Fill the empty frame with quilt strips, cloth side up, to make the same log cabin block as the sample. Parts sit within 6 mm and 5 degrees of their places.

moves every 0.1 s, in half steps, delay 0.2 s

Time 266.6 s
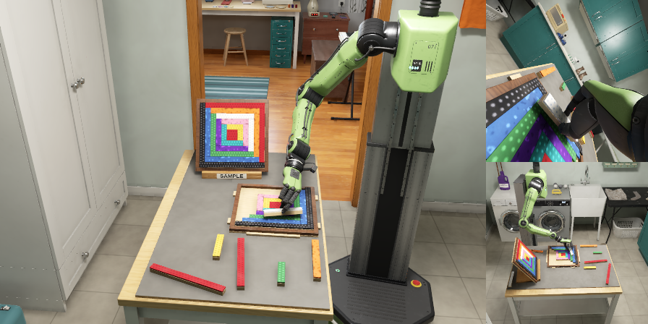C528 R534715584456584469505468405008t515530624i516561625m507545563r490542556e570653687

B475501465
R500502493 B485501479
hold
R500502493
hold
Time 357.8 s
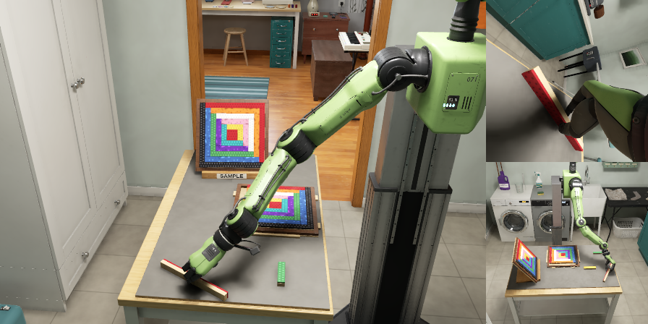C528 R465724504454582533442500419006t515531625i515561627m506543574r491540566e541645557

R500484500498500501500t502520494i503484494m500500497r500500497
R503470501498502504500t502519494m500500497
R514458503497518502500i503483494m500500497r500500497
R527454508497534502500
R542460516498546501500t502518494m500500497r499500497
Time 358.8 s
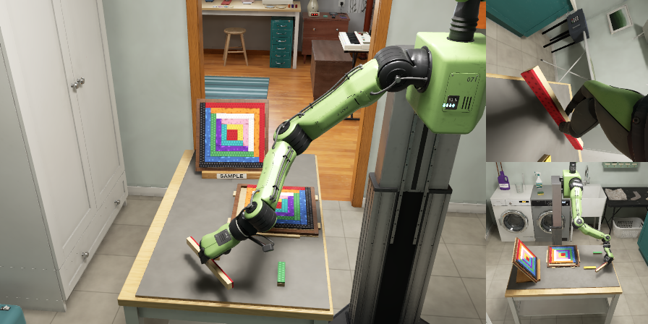C528 R478712511471583548412497452004t515532624i516560626m506544566r490540558e539643563

R568516537504544499500m500501499r500501499
R543512525504528499500
R522506512502514499500
hold
hold
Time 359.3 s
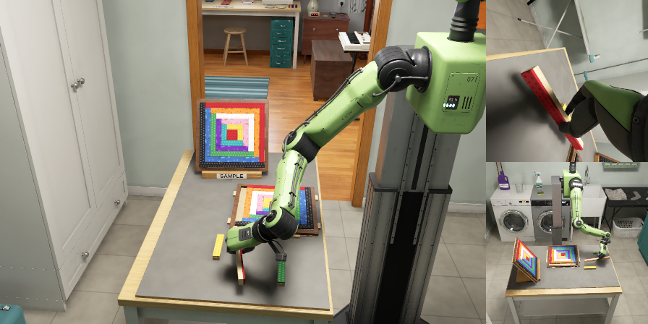C528 R498715522496582558400498496005t515532624i516560626m507545563r490542556e545650562

hold
R511516491498502494500
R521530484498502489500
R516532487499502491500
R504526495498502494500
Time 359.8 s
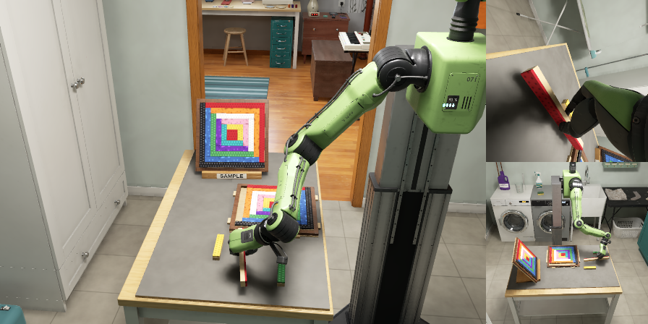C528 R501718521500582557400501499005t515532624i516560626m507545563r490542556e546651561

R500520500499500496500
R500514500
hold
R500502500500500500500
hold
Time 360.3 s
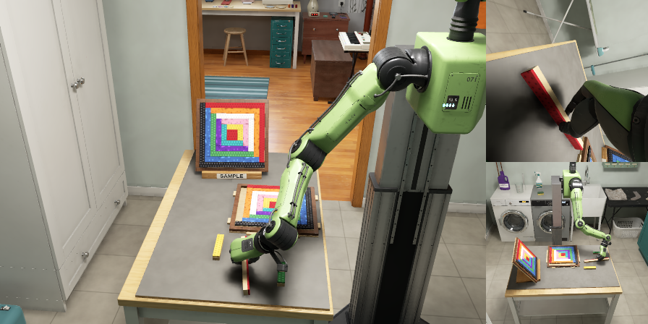C528 R502724520505582557400506500005t515532624i516560626m507545563r490542556e549653557

hold
Rt503514496i502486495r500501500
Rt501505499i501495499
Rt500499500i500501500r500499500
Rt499498500i499502500r500499500
Rt499497500i499503500
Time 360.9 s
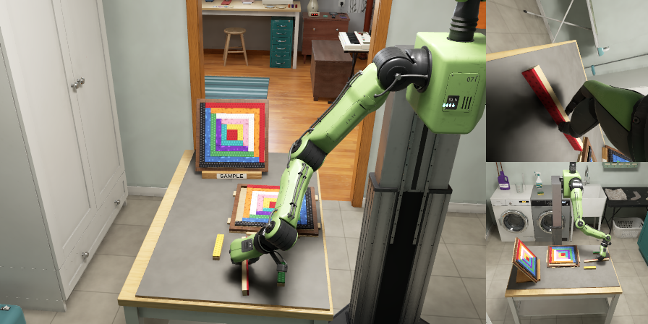C528 R502724520505582557400506500005t516532624i516560626m507545563r490543556e549654557

Rt500496500i500504500
Rt500493500i500508500m500499505r500499504
Ri500506499m500499504r500499505
Rt500498500m500499508r500499507
Rm500500506r500499506
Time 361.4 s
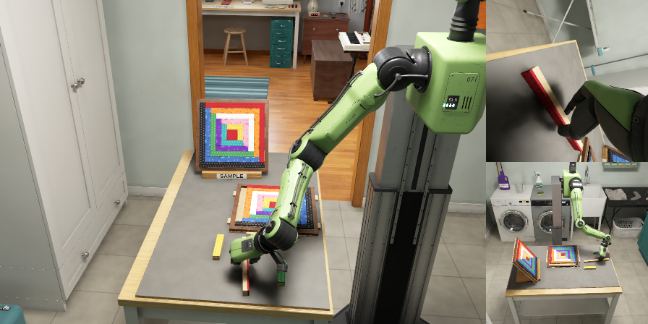C528 R502724520505582557400506500015t515525625i516567626m507544565r490541558e549653557

Ri499500500m500500506
Rm500500502
R500498500m500500502r500500501
R502486499501500502500
R503472501502500503500
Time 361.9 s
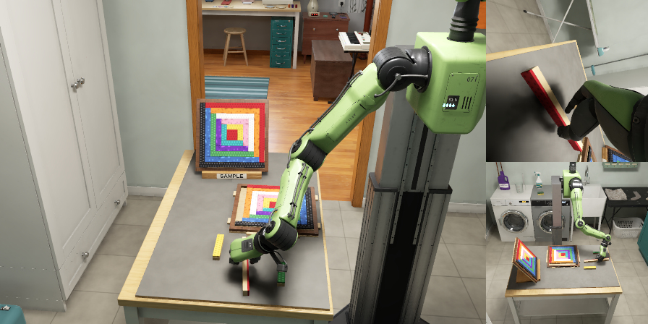C528 R502724520505582557400506500017t515524625i515570625m507543573r490540565e549653557

R501466502502500506500
R500466500502500506500
R500480500
R500494500
hold
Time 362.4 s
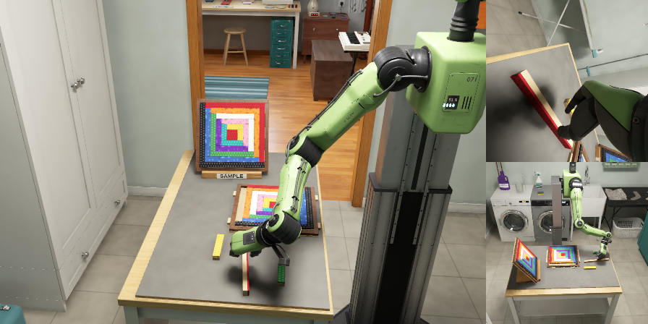C528 R502717520501581558400502499017t515524625i515570625m507543574r490540566e547652559

hold
R512498499507500493500
R522498497512502490500
R525500498507502493500
R523504499501500497500
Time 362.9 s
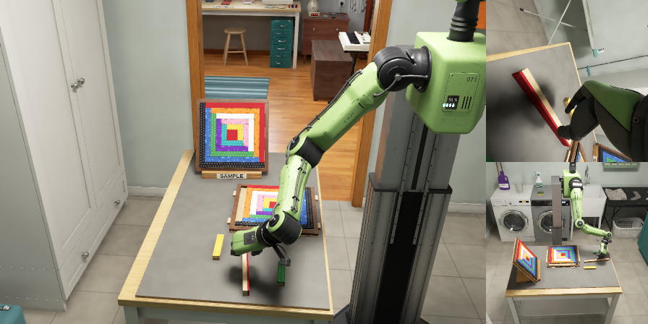C528 R504716520504579561400505500017t515524625i515570625m507544574r490540566e547652559

R514508503
R504512502497500499500
R500516500497500499500
R502514499497500499500
R502512499497500499500
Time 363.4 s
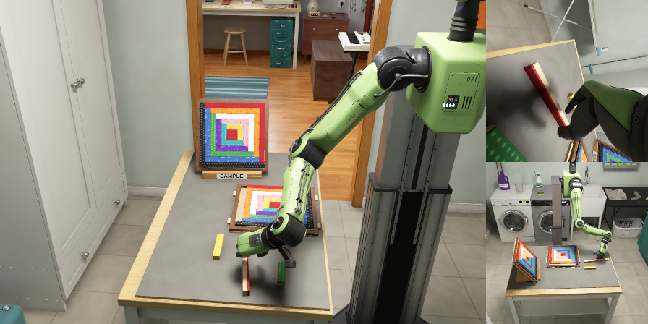C528 R508718520506579561400508500017t515524625i515570625m507544574r490540566e549653558

R500510500
R500508500499500498500
R500506500
R497504499
R493504500500500500500
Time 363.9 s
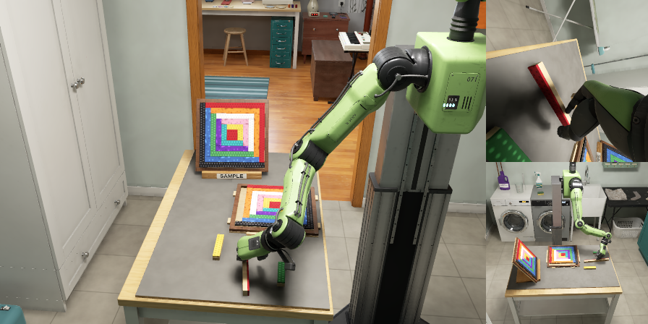C528 R508721520507580560400508500017t515524625i514569625m507544574r490540566e550654558

R490502499i501500500
R490502499
R490502499
R490502499502500499500i501502501
R490504499
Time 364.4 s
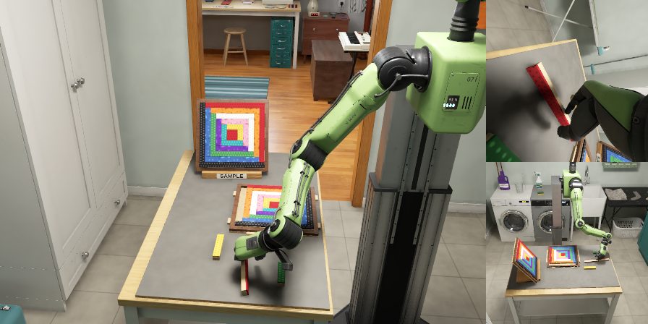C528 R506721520506579560400508500016t515524625i515568625m507544574r490540566e549654557

R490504499
R490502499
R487502499
R487502499i499499500
R488502501
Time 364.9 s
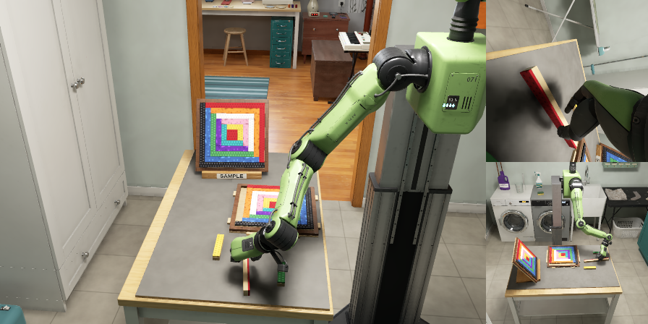C528 R503722520507579561400508500017t515524625i516570626m507544574r490540566e549653556

R488504501
R488504501
R488498501
R490492499501500502500
R493480500504500502500
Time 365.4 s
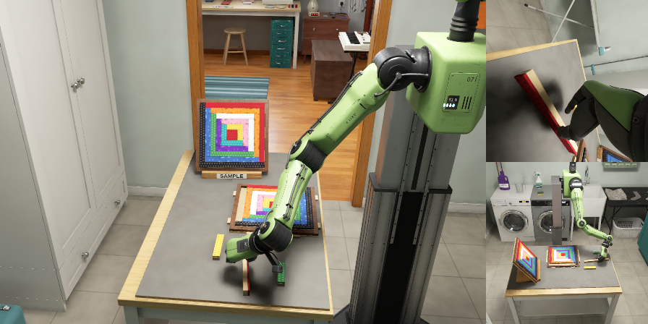C528 R499722520507579561400509500017t515524625i515569626m507544574r490540566e548653554

R497470499506500501500
R500468500506500501500
R502472499506500501500
R502484499
R500494500
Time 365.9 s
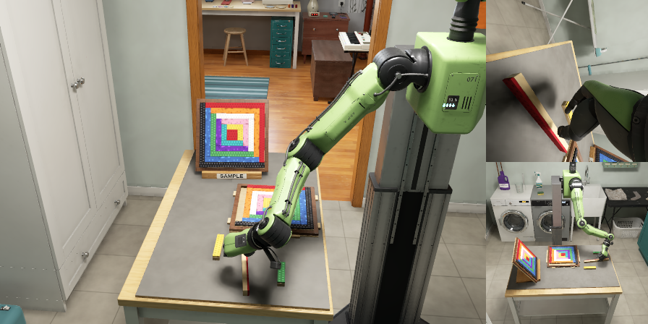C528 R498716520506577564400507501017t515524625i515569626m507544574r490540566e547651554

hold
hold
R518502502497498502500
R537502502493496504500
R543506503494498502500
R537510502494500499500
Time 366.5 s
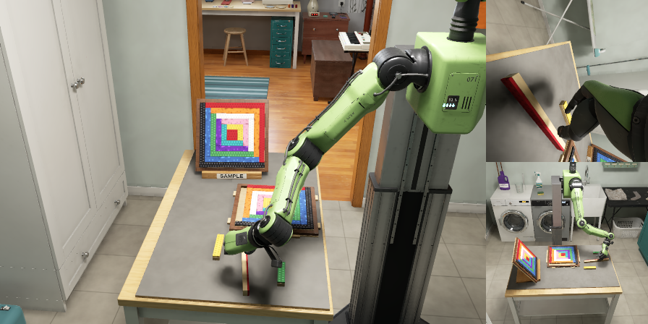C528 R499715520505577564400506500017t515524625i515569626m507544574r490540566e546651555

R524516501494500499500
R509520499496500498500
R500520500496500498500
R500518500
R501516502497502499500
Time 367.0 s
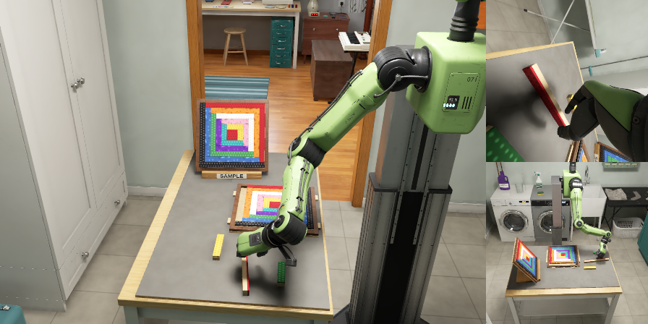C528 R507718520504580560400506498017t515524625i515569626m507544574r490540566e549653560

R500512500497500499500
R500508500
Ri501500500
hold
hold
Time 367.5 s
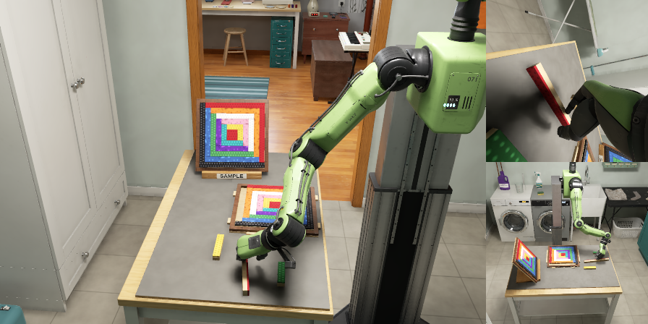C528 R507721520504581558400506498017t515524625i514569626m507544574r490540566e549654559

R499506498i501501500
R494506499
R492506498
R492504498502500499500i501503500
R492506498
